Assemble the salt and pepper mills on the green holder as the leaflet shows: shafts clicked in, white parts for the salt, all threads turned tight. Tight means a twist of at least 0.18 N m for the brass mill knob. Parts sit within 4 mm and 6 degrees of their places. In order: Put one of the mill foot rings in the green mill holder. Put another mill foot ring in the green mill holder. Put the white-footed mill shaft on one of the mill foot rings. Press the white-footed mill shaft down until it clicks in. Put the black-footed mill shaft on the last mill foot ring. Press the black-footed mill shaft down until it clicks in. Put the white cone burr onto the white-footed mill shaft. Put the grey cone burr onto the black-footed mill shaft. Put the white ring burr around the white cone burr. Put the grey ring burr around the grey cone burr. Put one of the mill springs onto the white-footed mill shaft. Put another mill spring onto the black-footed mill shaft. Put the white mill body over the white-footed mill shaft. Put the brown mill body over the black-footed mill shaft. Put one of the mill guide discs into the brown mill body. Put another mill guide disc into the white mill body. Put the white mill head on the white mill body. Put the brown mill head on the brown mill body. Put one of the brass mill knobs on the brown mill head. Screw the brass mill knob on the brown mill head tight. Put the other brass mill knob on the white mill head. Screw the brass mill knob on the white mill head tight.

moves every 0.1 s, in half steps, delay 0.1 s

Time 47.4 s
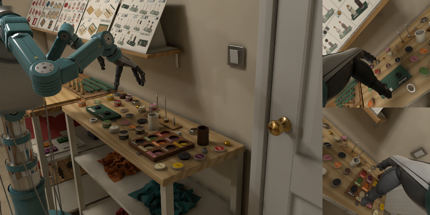C520 R461598584500600500583500555096t515488623i521606624m504606625e403569511 L408598666500600500417500445096t515512623i521394624m504394625e339596680

hold
R500504500 L500504500
R500512500e500512500 L500512500e499516488
R500526500e502524499 L500526500e500534483
R500536500e503536500 L500538500e501546482
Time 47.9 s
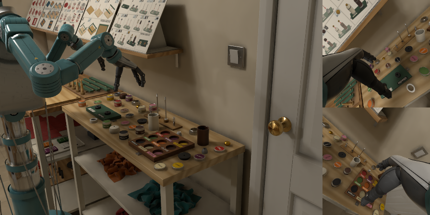C520 R461600584500600500583500555096t515488623i521606624m504606625e403570511 L408600666500600500417500445096t515512623i521394624m504394625e338597680

R501546502e501544502 L502546499e500552483
R500556500e498550501 L501554502e494556482
R500554500e498548501 L500552500e495554484
R500546500e501544502 L500546500e498550484
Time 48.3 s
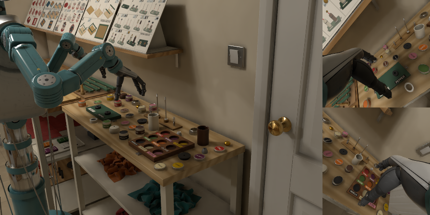C520 R461610584500600500583500555096t515488623i521606624m504606625e403579511 L408611666500600500417500445096t515512623i521394624m504394625e338608676

R500542500e501544502 L500542500e501548484
R500544500e501546502 L500544500e501548484
R500544500e501546502 L500544500e501550484
R500544500e502546503 L500548500498500501500e503548488
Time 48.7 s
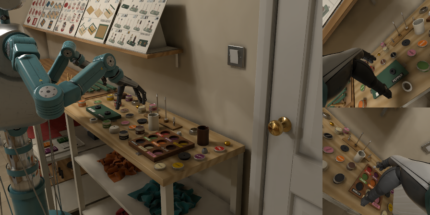C520 R461620584500600500583500555096t515488623i521606624m504606625e403589511 L408620666500600500417500445096t515512623i521394624m504394625e337619673

R500542500e502546503 L501550502e504548495
R500542500498500501500e502546503 L504552502498500504500e504548499
R500542500e502546503 L504552502e506546501
R500542500e500548503 L504554502498500504500e504546502
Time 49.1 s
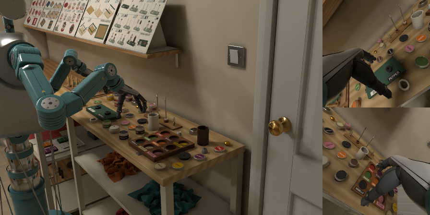C520 R461629584500600499583501555096t515488623i521606624m504606625e403598511 L408631666498600499417498445096t515512623i521394624m504394625e338630671

R500542500e497548502 L504554502e501548502
R500542500e497548502 L502556503498500504500e501546502
R500540500e498546504 L501552502e504546502
R500536500e500548503 L501548502498500504500e507546502
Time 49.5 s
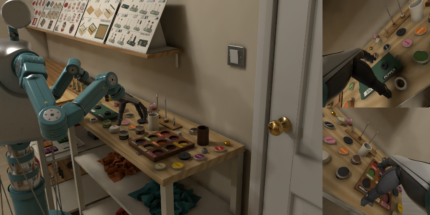C520 R461638584500600499583501555096t515488623i521606624m504606625e403609512 L409643666496600497417495445096t515512623i521394624m504394625e338639671

R500528500e502546503 L503540500e511544502
R500518500502500499500e500534503 L503526500498500501500e510530500
R500506500e498516501
L500502500
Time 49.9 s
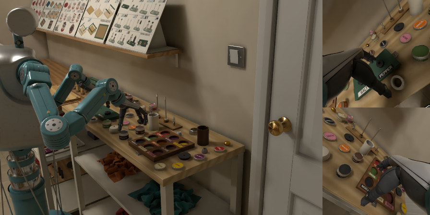C520 R461643584500600500583500555096t515488623i521606624m504606625e403618513 L409650666494600496417493445096t515512623i521394624m504394625e340648672

hold
hold
R500502500
hold
Rm500498500
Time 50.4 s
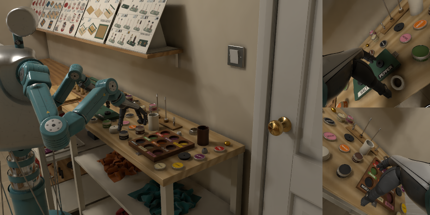C520 R461643584500600500583500555096t515488623i521606624m504606625e403618513 L409650666494600496417493445096t515512623i521394624m504394625e340648672

Ri498500500m500481499
Ri496500500m500456485
Ri495500500m501445462
Rm502459456
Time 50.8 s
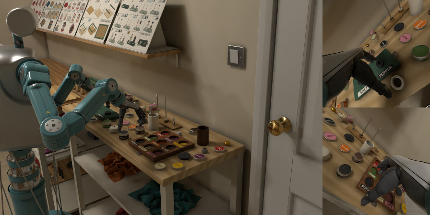C520 R461643584500600500583500555086t515488623i518605624m504572617e403618513 L409650666494600496417493445096t515512623i521394624m504394625e340648672

Ri498500500m502482469
Rm501496487
Rm500499493
Ri499499500m500500495
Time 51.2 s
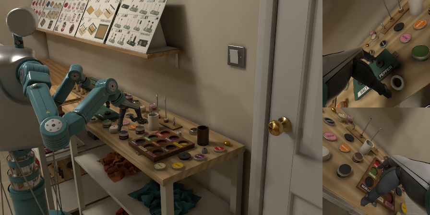C520 R461643584500600500583500555072t515488623i516605624m506544579e403618513 L409650666494600496417493445096t515512623i521394624m504394625e340648672

R510500503500502500500t500506501i499494501 L500498510
R526498508500506500500t500511501i500489501 L501492524
R548500517501510502500t500512501i500492501 L501490544500502500500
R569502525504516502500t500506500i500494500 L503488563499504498500e502494556
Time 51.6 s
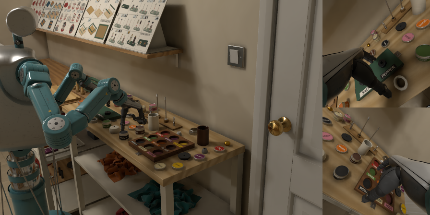C520 R464642585500600500585500553059t515496624i515596625m506544574e405617513 L409649670494600496417493445096t515512623i521394624m504394625e340648673

R587504529504524502500t500505500i500495500e564494545 L504486582498508497500e497490592
R600506532506530501500t500507501i500492501 L504484595496512495500e488482617
R605510536507534502500t500522500i501478500m500500497 L502482602495514494500e476474624
R606512538508536501500t500501500i500501500m500499500 L503480603494516492500e466468618
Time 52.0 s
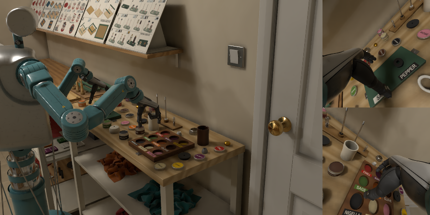C520 R483644591498600504593500537046t515504625i515588626m506544574e418615522 L410646687497600495413495451096t515512623i521394624m504394625e339646690

R605514539507538500500i500506499m500500501 L503480603491518492500e464472592
R603518537507538500500 L503480603491518492500
R604522534507538500500 L503480600492518493500
R604524534507536500500 L503478600492518493500
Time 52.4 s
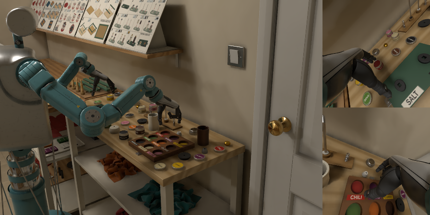C520 R505647599498600509599501510047t515504625i515589625m506544574e429620542 L411641709501599490407497463096t515512623i521394624m504394625e333640710

R599526535506532498500 L504480598495514494500
R590524532506528498500 L504482595496510495500
R575522526503520498500 L503488580
R556518521503514498500 L503490563
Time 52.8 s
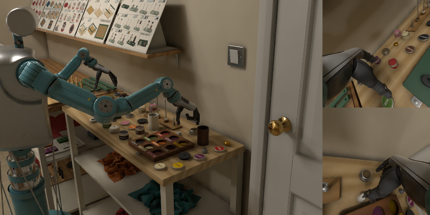C520 R525651606500599514599501488048t515504625i515590625m506544574e437617564 L411637729504599486404499472096t515512623i521394624m504394625e330634719

R532514513 L502494539
L499498516
R502502503
hold
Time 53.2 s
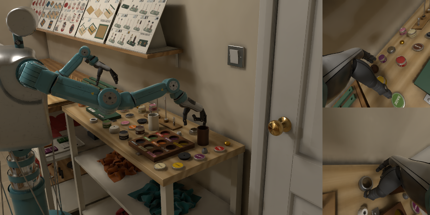C520 R531653608502599515599501484048t515504625i515590625m506544574e440611573 L411636736504599485404500472096t515512623i521394624m504394625e330631722

hold
hold
R500504500i500498500
R500522503t500504500i500495500
R499542506
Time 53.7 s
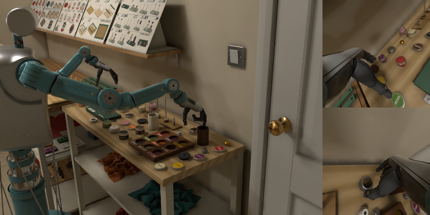C520 R531654608502599515599500484048t515504625i515590625m506544574e440612573 L411636736504599486404500472096t515512623i521394624m504394625e330631722

R500546507t500504500
R499534506t500509500i500490500m500500499
R500518503t500501500i500499500m500499500
hold
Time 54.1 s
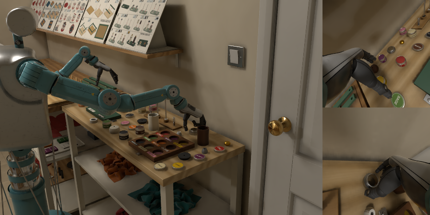C520 R531662609502599515599501484039t515509625i515583625m506544574e439613576 L411636736504599486404500472096t515512623i521394624m504394625e330631722

Rt500497500
R500500500i500502500
Rm500501500
Rt500504500i500495500
R500502500
Rt500504500i500495500
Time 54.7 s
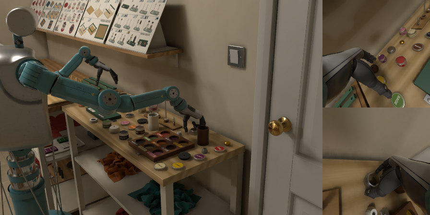C520 R531662609502599515599500484039t515509625i515583625m506544574e439613576 L411636736504599486404500472096t515512623i521394624m504394625e330631722

Rt500504500i500495500
Ri500495500
Rt500503500i500495500
Rt500501500i500499500
Rt500505499i500496499m500500498
R498490501t500508499i500493499m500500497
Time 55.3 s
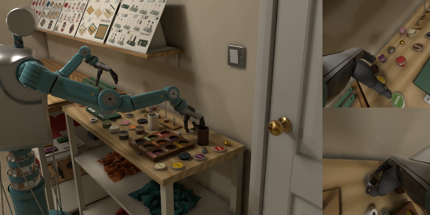C520 R531663609502599515599500484032t515514625i515576625m506544574e439613576 L411636736504599486404500472096t515512623i521394624m504394625e330631722

R498474501m500500497
R488452504t500508499i501492499m500500497
R471434512i501491499m500500497
R450428520500498500500m500500497
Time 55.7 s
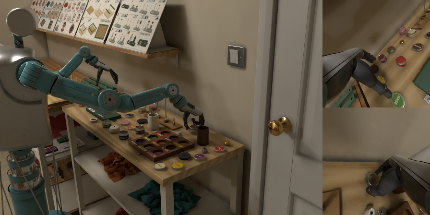C520 R530657610502599515599500484030t515515624i515576625m506544571e439614574 L411636736504599486404500472096t515512623i521394624m504394625e330631722

R431430527500492500500m500500497
R415442534500486500500e488520461
R407452540498482501500i501492499m500500497
R403464544500482503500
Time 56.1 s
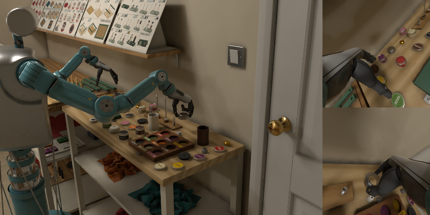C520 R517643615502599515599499489030t515515624i515575625m506544567e437618567 L411636736504599486404500472096t515512623i521394624m504394625e330631722

R401474548500482503500t500509499m500500497
R400482550500480503500
R403488554501478502500
R402492556501478502500m500501498
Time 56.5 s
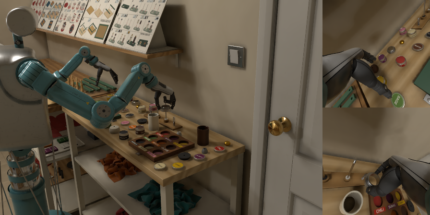C520 R496637625500599515600500502030t515515624i515575625m506544564e434623564 L411636736504599486404500472096t515512623i521394624m504394625e330631722

R402498559500476503500
R403502561498476501500
R406506561500476500500e490518523
R407508563501476502500e491516527
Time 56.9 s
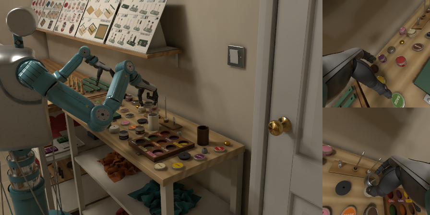C520 R476636637498599514598500519030t515515624i515575625m506545562e431628567 L411636736504599486404500472096t515512623i521394624m504394625e330631722

R408510564500476503500
R411512568500476503500
R413514568500476500500
R413514568500478500500
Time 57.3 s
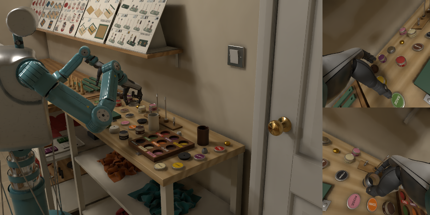C520 R456638650495599514593500536030t515515624i515575625m506545562e428631574 L411636736504599486404500472096t515512623i521394624m504394625e330631722

R415514570500478500500
R417514573501478502500
R418514574501478502500
R417514576500480500500e488494554
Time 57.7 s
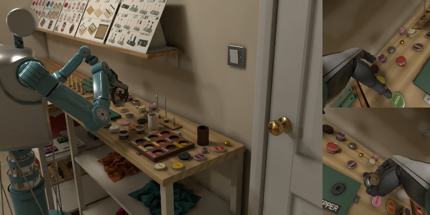C520 R438642665493599513586500550030t515515624i515575625m506545562e423634585 L411636736504599486404500472096t515512623i521394624m504394625e330631722

R417514576500482500500e506474548
R420516576501482502500e515460549
R421518575501484502500e504466555
R426518571501488502500e483484560
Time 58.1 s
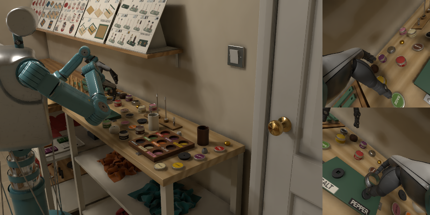C520 R420645681491599511579500562030t515515624i515575625m506545562e423630597 L411636736504599486404500472096t515512623i521394624m504394625e330631722

R431520565501492502500e466498558
R447522553
R464526535502498499500
R479524518
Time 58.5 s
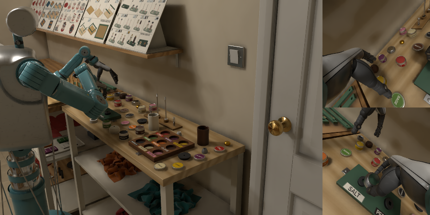C520 R406649694490599511575501567030t515515624i515575625m506545562e418628608 L411636736504599486404500472096t515512623i521394624m504394625e330631722

hold
hold
hold
R501508502
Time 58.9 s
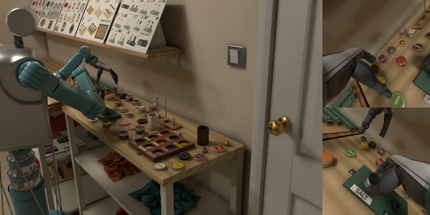C520 R403652697490599511574500567030t515515624i515575625m506545562e415629610 L411636736504599486404500472096t515512623i521394624m504394625e330631722

R502516503
R503518500
R502516499
R500516500t502508499
